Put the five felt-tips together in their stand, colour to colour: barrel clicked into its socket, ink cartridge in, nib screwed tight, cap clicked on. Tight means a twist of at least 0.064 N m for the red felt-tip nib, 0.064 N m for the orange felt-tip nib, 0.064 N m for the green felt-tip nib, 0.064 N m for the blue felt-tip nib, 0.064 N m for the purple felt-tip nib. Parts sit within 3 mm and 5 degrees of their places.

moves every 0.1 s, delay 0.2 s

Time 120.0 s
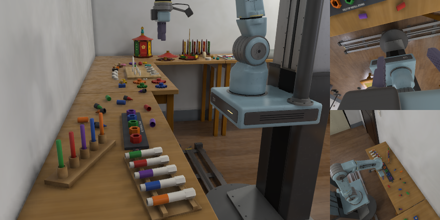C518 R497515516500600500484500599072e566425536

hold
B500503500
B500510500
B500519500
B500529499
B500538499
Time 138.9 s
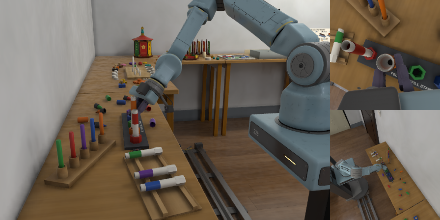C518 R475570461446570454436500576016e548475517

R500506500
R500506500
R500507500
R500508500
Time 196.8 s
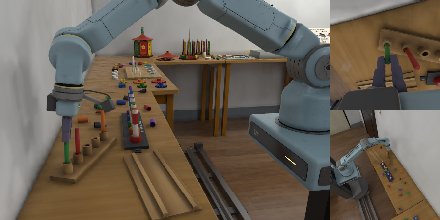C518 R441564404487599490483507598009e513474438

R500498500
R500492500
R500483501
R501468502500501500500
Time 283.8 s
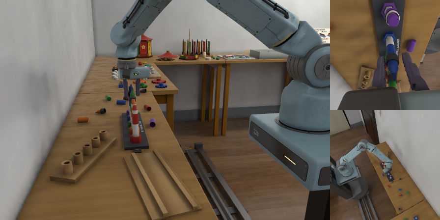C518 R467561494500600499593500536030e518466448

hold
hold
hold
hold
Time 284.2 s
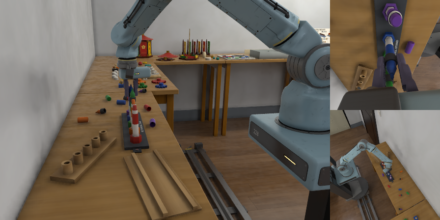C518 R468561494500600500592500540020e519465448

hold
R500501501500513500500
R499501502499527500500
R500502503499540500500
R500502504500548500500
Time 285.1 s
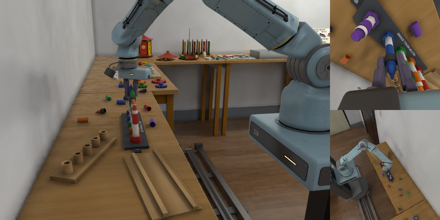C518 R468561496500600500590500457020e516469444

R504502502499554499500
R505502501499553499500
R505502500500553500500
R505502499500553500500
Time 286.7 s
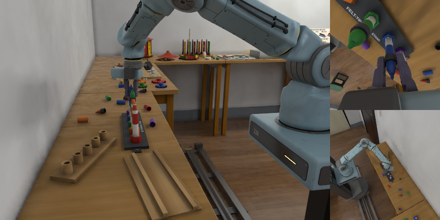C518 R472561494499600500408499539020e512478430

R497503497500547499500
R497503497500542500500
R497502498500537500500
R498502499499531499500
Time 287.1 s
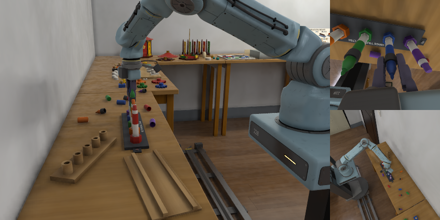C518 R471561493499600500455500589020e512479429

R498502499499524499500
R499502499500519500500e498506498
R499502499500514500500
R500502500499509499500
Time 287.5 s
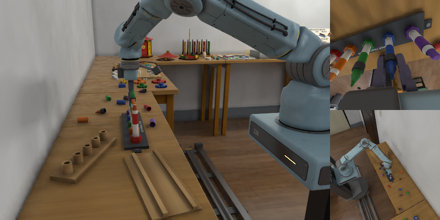C518 R470561493499600500496500600020e511480428

R500502500
hold
R500502499500501500500
hold
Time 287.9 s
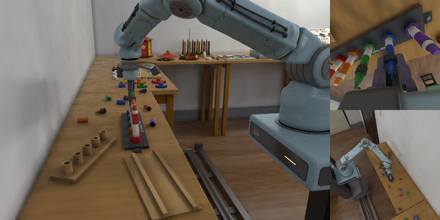C518 R470561493500600500507500600020e511481428

hold
R500502500499496499500
R500501500499492500500
R500501499500494500500
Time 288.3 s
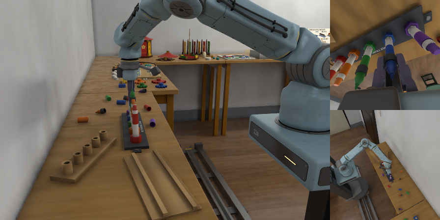C518 R470561492500600500507500600020e511481427

R500501499500497500513
hold
hold
hold
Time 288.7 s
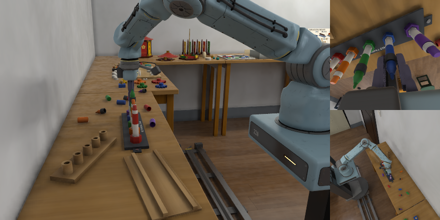C518 R470561492500600500500500600026e511481428

R500497500
R500484499
R500471497
R500463498
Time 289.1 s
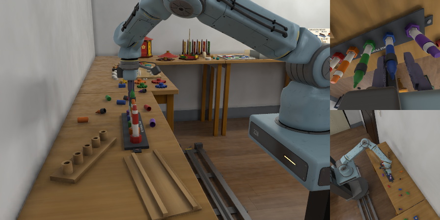C518 R470560492500600499500501600033e511481428

R500464499
R500472500
R500483500
R499492500
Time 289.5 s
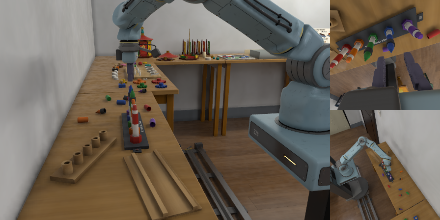C518 R470544491500600500500500600033e516471428

hold
hold
hold
hold
B500497500
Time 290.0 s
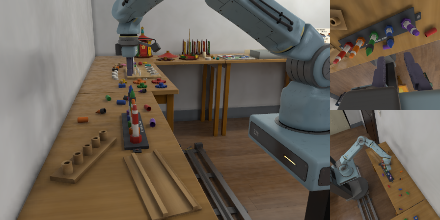C518 R470542491500600499500501600033e517470428

B500491500
B501482500
B501472500
B500463501
B500455501
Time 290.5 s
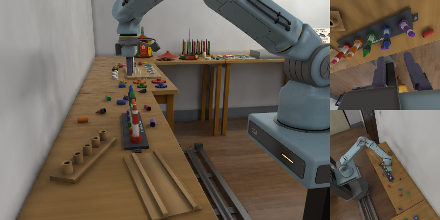C518 R469542495500600500500500600033e516470432

B500449501
B501444501
B501439501
B500436500
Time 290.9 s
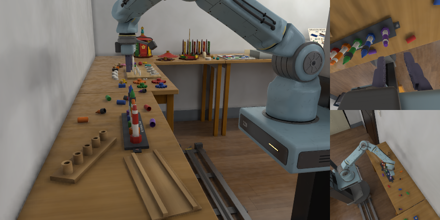C518 R466542513500600500499500600033e513470450

B500435501
B501435501
B501435501
B500437501
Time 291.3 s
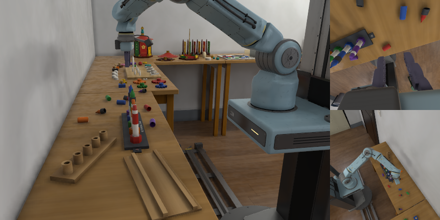C518 R461542540500600499499501600033e509470477

B500441501
R500500500 B500447500
B500452500
B500459501
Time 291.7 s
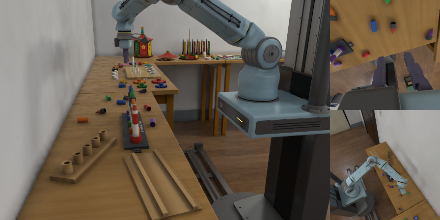C518 R456542570500600499499501600033e503470510

B500468501
B500477500
B500486500
hold
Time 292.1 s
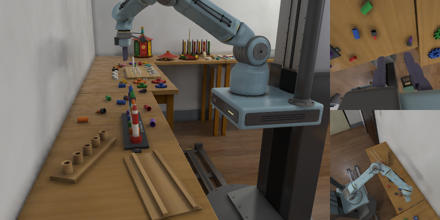C518 R453542586500600499499501600033e501470524

hold
R501499500 B500500500
R503496503500501499500
R506495506500502496500
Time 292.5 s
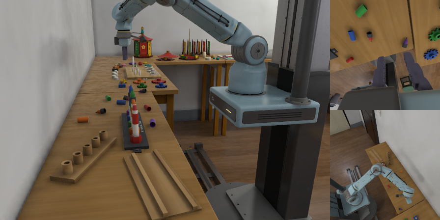C518 R452542588500600499499501600033e500470526

R512505511500506489500
R519519517500510481500
R522533521498513475500
R523540520497515473500
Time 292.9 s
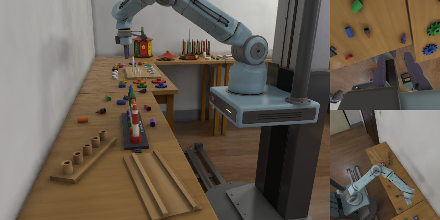C518 R455542591508600499503501600033e499472528

R519538517497512478500
R514532512497508486500e483541516
R512534509498504494500e484545502
R510541509e488539499
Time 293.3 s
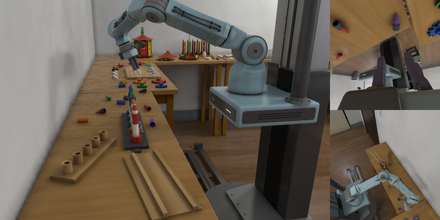C518 R465557600542590491523500597033e490487541

R508534507500500500500
R505523505
R502512502
R500504500
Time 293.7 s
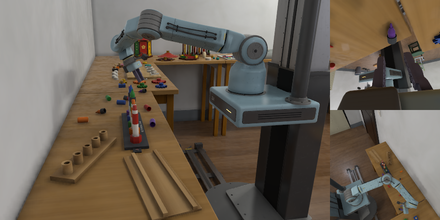C518 R469572603546588487526500597033e485503542

hold
hold
R503509500500502500500
R507519501500504500500
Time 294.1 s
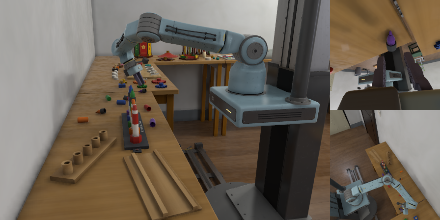C518 R470576604546588487526500597033e484505542

R508522501500504500500
R506519500501504501500
R504512500
R503507500500501500467
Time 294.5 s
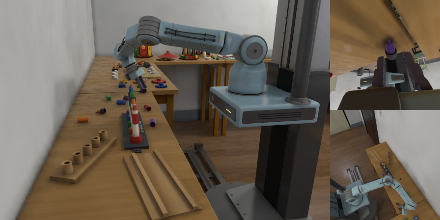C518 R472582604546588485530500595033e484508543

hold
hold
hold
hold
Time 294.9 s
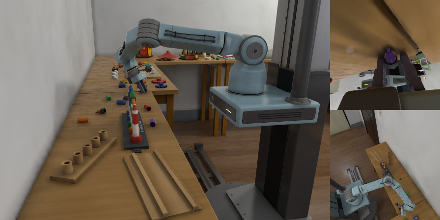C518 R473585604545588485533500595021e483510543

hold
R500499500
R500493500
R499486497500500501500
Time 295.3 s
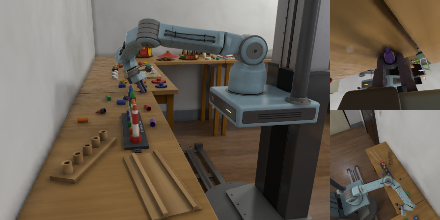C518 R473585604545588485533500595019e483510543

R499480486501497505500
R499475474503493509500
R499475465504488516500e514474442
R498477461504483522500e520474435
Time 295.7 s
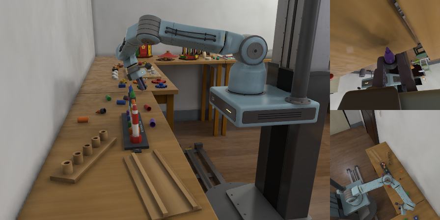C518 R473580602542589486531500595019e484505539

R497477456503480527500e528468436
R497477452502479529500e534464442
R498478449499478531500e538462451
R498480447496477532500e539461463
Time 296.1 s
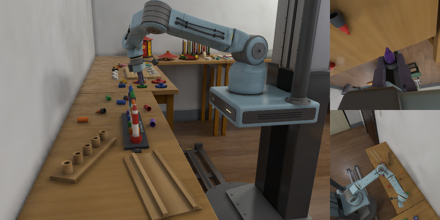C518 R472570585514599498508501600019e493493513

R498481445493477532500e536461477
R498481444490477531500e531463490
R497482443487476530500e523467503
R497483442484476530500e514471514
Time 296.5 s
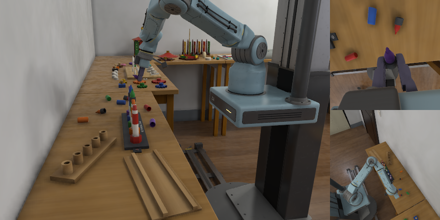C518 R470559559463592488470500595019e512472495

R498484443481477528500e503478524
R498485443479477526500e494485531
R498487443478477524500e486493535
R499490444478478521500e481502533
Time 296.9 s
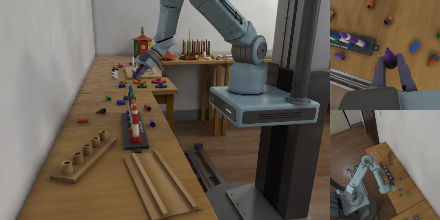C518 R469553537440567457443501582019e516464500

R500495451482483515500e484508519
R500502462489490508500
R500508478494495504500
R499512492
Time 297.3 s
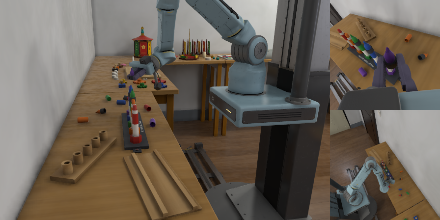C518 R468549513442532425421500561019e511463511

R499509499
hold
hold
hold
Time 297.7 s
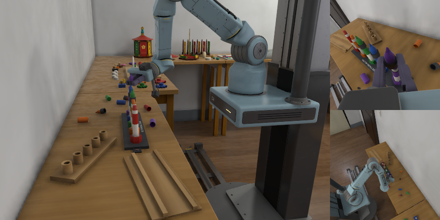C518 R468553508444526421418500558019e507467511

hold
R498500500
R495501500501500500500
R495502500
R498504500
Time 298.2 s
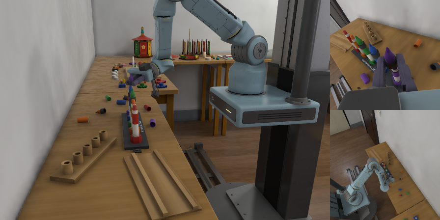C518 R468553508444526421418500558019e507468511

R500506500
R500506500
R500505500
R500505501
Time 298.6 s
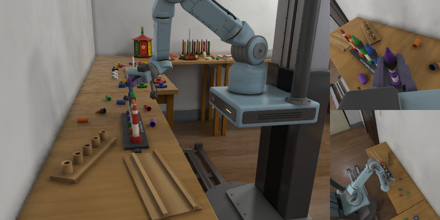C518 R467555508444526421418499558019e506469511

R500506501
R500506500
R500506500
R500506500e497506496
